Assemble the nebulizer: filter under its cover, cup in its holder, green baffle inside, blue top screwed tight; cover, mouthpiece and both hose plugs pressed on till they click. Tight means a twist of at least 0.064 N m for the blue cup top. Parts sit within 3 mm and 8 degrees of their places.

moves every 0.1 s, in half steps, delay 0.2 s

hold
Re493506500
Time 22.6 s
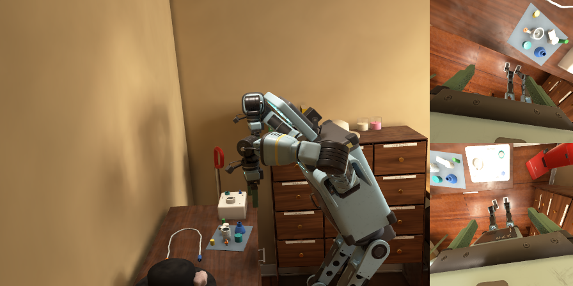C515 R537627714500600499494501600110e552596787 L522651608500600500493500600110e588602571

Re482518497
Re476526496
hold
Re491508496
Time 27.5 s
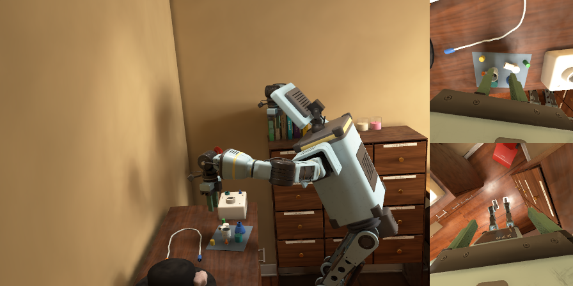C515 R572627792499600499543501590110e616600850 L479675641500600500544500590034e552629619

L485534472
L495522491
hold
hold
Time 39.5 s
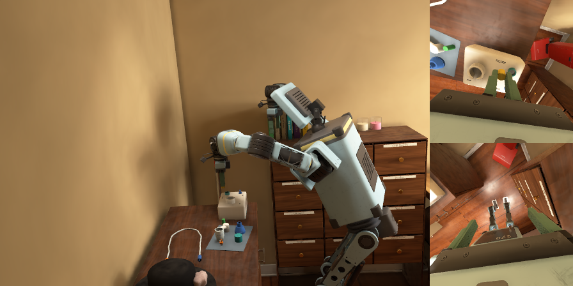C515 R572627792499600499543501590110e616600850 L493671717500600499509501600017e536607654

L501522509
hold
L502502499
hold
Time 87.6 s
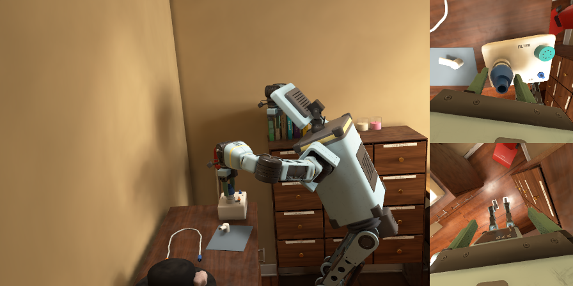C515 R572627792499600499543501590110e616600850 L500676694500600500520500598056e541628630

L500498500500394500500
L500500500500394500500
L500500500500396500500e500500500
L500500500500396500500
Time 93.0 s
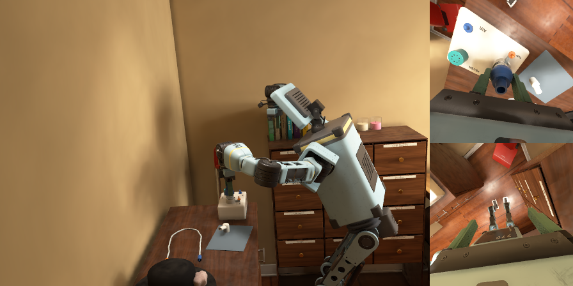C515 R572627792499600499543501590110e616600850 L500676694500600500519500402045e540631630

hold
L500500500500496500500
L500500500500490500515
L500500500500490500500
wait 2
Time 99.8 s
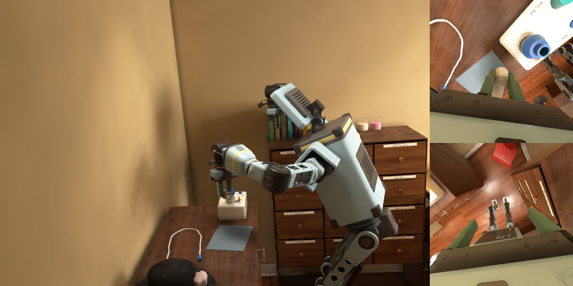C515 R572627792499600499543501590110e616600849 L496668676500600499583501556027e546632623

L508454549502416499500e480468533
L508460544500418500500e485468530
L507468538500426500500e487470529
L505494527500450500500
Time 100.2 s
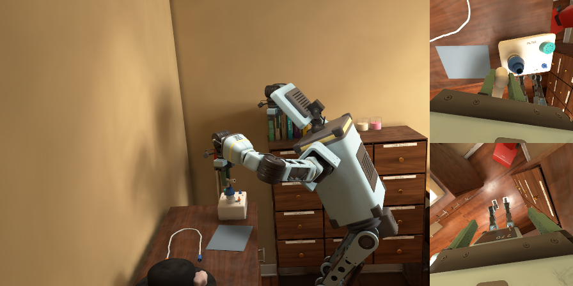C515 R572627792499600499543501590110e616600849 L498658687500600499535500594027e543625629

L502516515500476500500
L500518504500492500500
hold
hold
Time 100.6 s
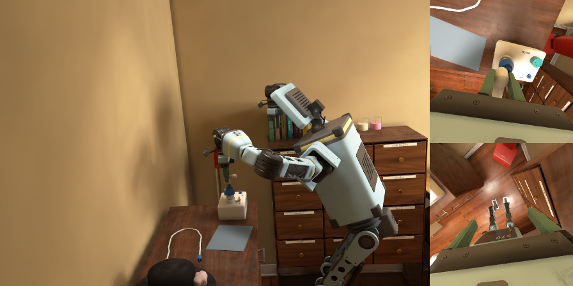C515 R572627792499600499543501590110e616600850 L498659691501600499512501599027e541623632

L500500500
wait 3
L501502502
L503504505
L504506507500498500500
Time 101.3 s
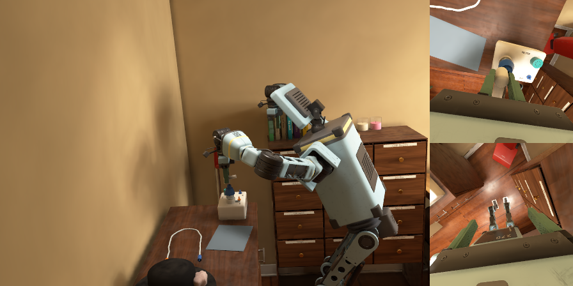C515 R572627792499600499543501590110e616600850 L498659691500600499512500599027e541623631

L505506509
L503506510
L503506510
L505506509
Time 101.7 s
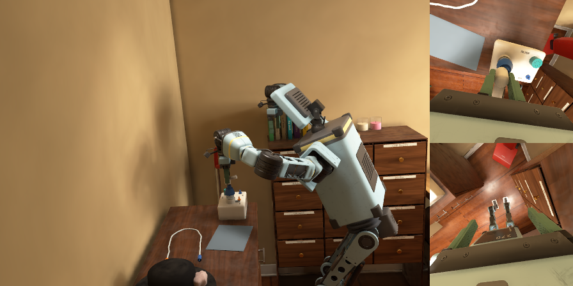C515 R572627792499600499543501590110e616600850 L499660693500600499511501599027e541623632

L504506507
L503506505
L502508503
L501510502
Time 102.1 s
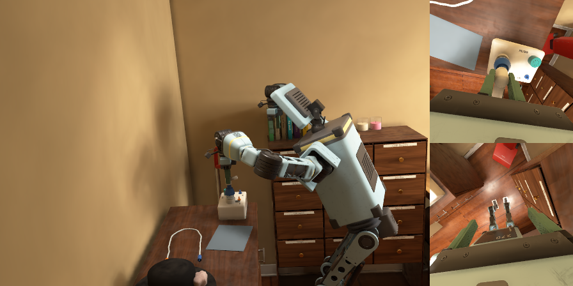C515 R572627792499600499543501590110e616600850 L500662694500600499511500599027e541623632

L500512500
L500512500
L500510500500498500500
L500508500
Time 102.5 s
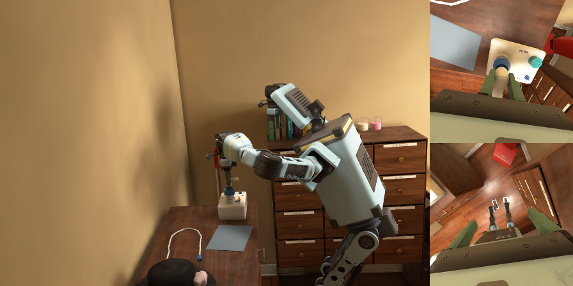C515 R572627792499600499543501590110e616600850 L500664694500600499511500599027e541624632

hold
hold
L500508500
L500512500
L500514500
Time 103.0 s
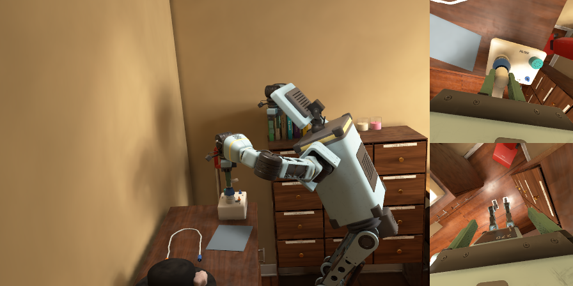C515 R572627792499600499543501590110e616600850 L500665694500600500510500600027e541624632

L500518500
L500522500
L499526498
L499530498
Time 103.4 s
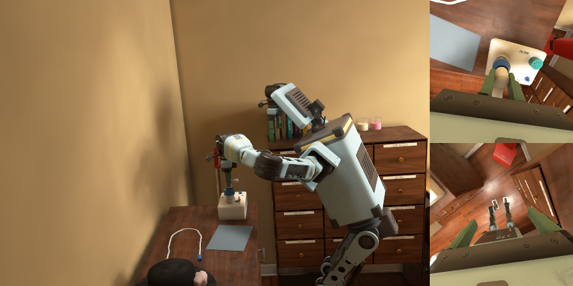C515 R572627792499600499543501590110e616600850 L500665695499600500510500600027e541625632

L499532498
hold
L499526498
hold
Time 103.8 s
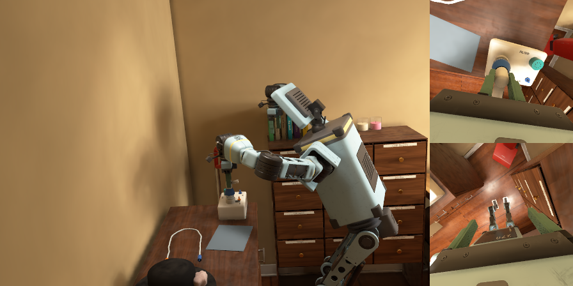C515 R572627792499600499543501590110e616600850 L500667695499600500510500600027e541625632

hold
L499520498
L499514498
L499506498
L501502497
L501500497
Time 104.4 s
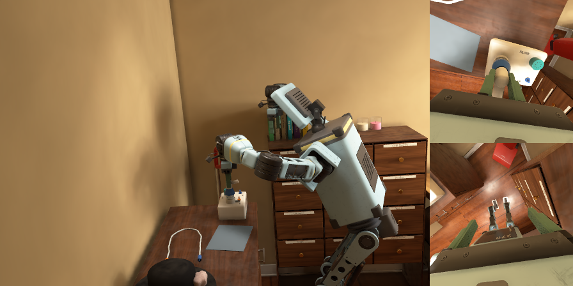C515 R572627792499600499543501590110e616600850 L500667695500600500510500600027e541625632

hold
hold
L500500500499500498514
hold
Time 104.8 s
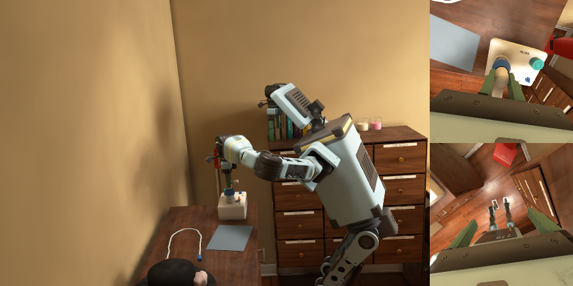C515 R572627792499600499543501590110e616600850 L500667695500600500510500600027e541625631

hold
hold
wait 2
L500480500
L500460500e499492505
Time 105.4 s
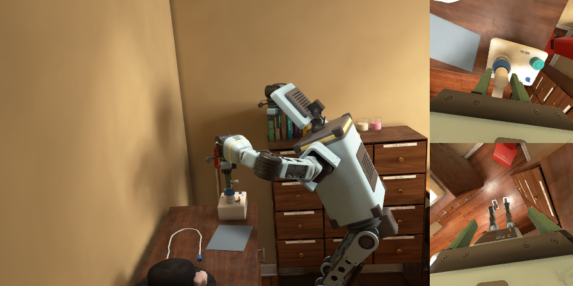C515 R572627792499600499543501590110e616600849 L500666694501600499510500600041e541625632

L497446495
L493448485500504500500
L487472466500518493500
L480502444497530483489e506498494
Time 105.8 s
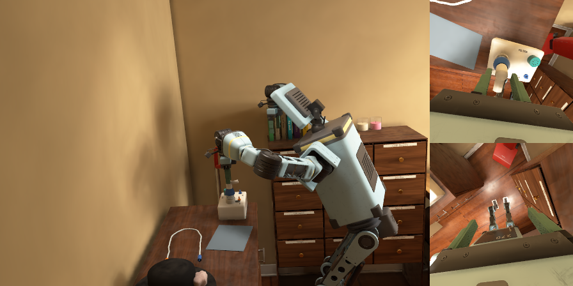C515 R572627792499600499543501590110e616600850 L500658694501600500510500599041e541622633

L472526423494538478500e509492495
L467536415492542479500e508488498
L466542408490544480500e504488502
L466540408489544481500e501484509
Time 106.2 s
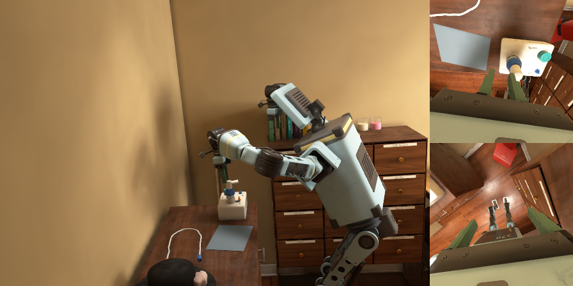C515 R572627792499600499543501590110e616600850 L495659680513599496533500594030e542621632

L465540407486544480500e497480518
L463542408484546481500e492478526
L460542407484546484500e487480529
L460540407482544485500e484496524
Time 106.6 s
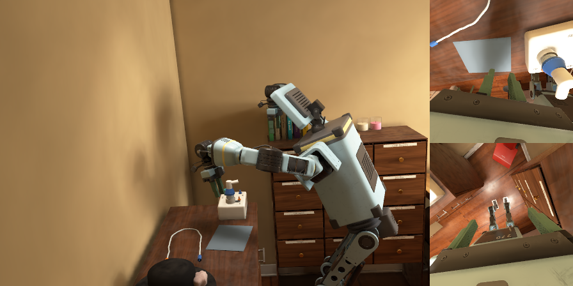C515 R572627792499600499543501590110e616600849 L488668660524595481562500579030e542617635

L460540407480544486500e483510518
L459542405480546486500
L458540406479546489500
L456542407479546492500
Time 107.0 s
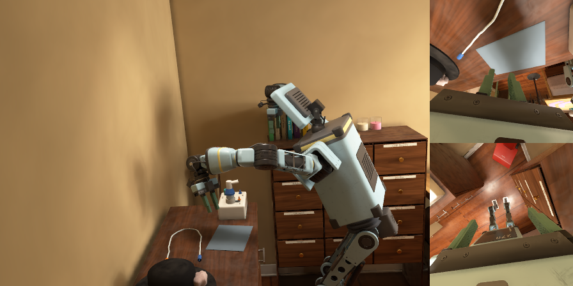C515 R572627792499600499543501590110e616600850 L480677640526588461584500554030e538618639

L455542406476546496500
L454542408476544496500
L456542415477544497500
L460544426478540499500
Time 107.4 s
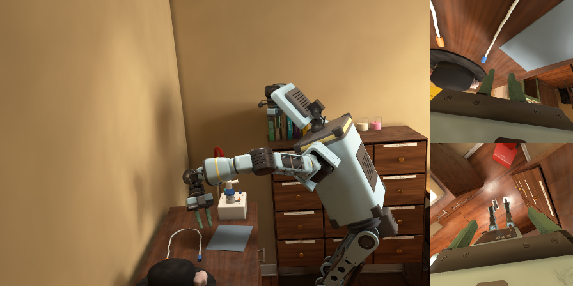C515 R572627792499600499543501590110e616600850 L471685620515579441597500524030e536624639

L474544453487526501500
L488542479
L495526496
hold
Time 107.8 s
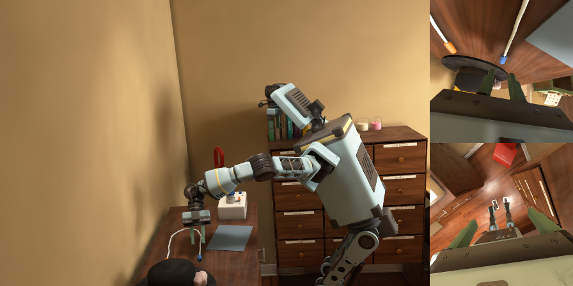C515 R572627792499600499543501590110e616600850 L464695606501571430600499501030e535628637

hold
hold
hold
L503508489
L505518478497498499500
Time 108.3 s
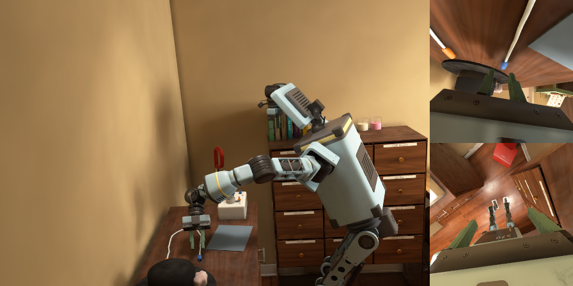C515 R572627792499600499543501590110e616600850 L464696606501571430600500501030e535629637

L504524476
L503526482
L501526490
L501524495
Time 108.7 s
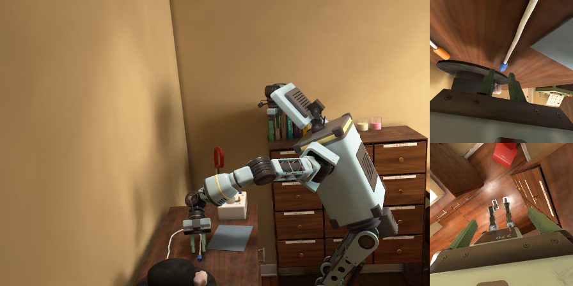C515 R572627792499600499543501590110e616600850 L465700602502570429600500502030e535631636

L500516500
L500506500
hold
L500502500501500502479
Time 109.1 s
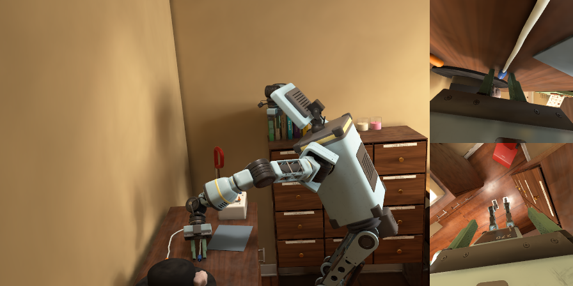C515 R572627792499600499543501590110e616600850 L465704601502570429600500502030e534633637

hold
hold
hold
hold
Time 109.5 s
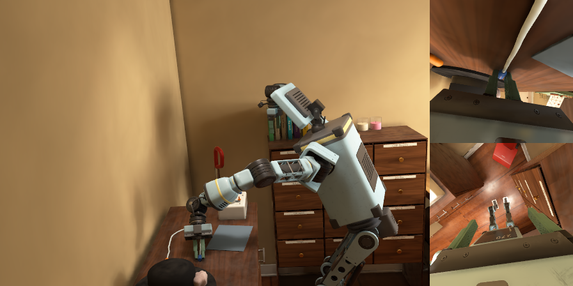C515 R572627792499600499543501590110e616600850 L466704601501570429600500502014e535633636

L499502498500500500495
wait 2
L498478501
L500456504502498499500
L504440526509490499500
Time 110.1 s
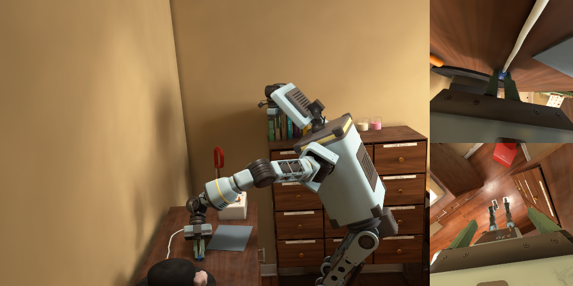C515 R572627792499600499543501590110e616600850 L465702601501570429600500502014e535632636

L509436550517480501500
L511434573523470503500
L513434583528464504500
L512432591529464506500
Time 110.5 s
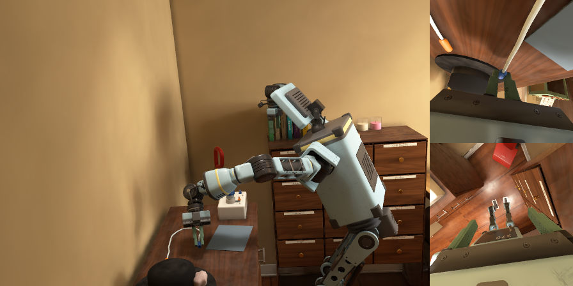C515 R572627792499600499543501590110e616600850 L467689610510578438599500516014e536626638

L512430591528464509500
L514432590527464510500
L515438591528462511500
L521444593527462514500
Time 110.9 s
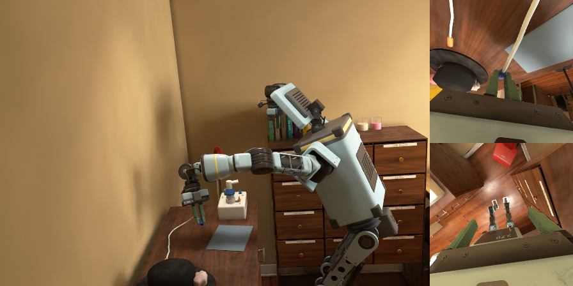C515 R572627792499600499543501590110e616600850 L470674630518590460591501542014e536620642

L525450592525464515500
L531456591524464516500
L534464592523462519500
L537472589522462522500
